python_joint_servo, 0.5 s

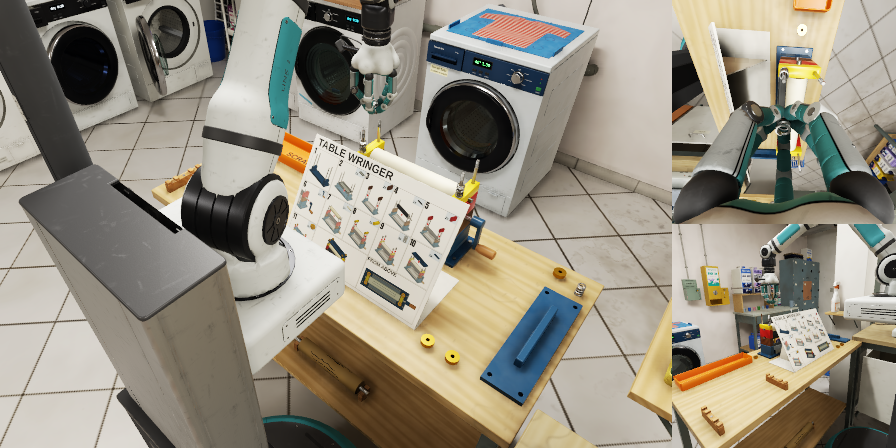R joints -19 29 90 0 61 69, 608 185 337, -1 -1 -100, 63 -77 0, 13, tips 0 -12 147, 11 -3 146, 9 11 147, -10 14 147, -14 -5 147. Torso joints 817. Base. Camera -221 -429 879, 56 50 -67, 66 -75 -1
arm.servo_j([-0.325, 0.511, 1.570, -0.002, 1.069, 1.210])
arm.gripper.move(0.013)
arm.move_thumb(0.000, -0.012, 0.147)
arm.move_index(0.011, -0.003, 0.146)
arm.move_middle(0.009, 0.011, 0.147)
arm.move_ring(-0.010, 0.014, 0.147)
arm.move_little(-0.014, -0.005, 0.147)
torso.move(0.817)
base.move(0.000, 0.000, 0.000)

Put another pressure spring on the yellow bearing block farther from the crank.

arm.servo_j([-0.332, 0.749, 1.295, 0.004, 1.100, 0.954])
arm.gripper.move(0.000)
arm.move_thumb(0.000, -0.001, 0.141)
arm.move_index(0.000, 0.000, 0.140)
arm.move_middle(-0.003, -0.001, 0.137)
arm.move_ring(0.000, -0.001, 0.137)
arm.move_little(0.004, 0.002, 0.136)
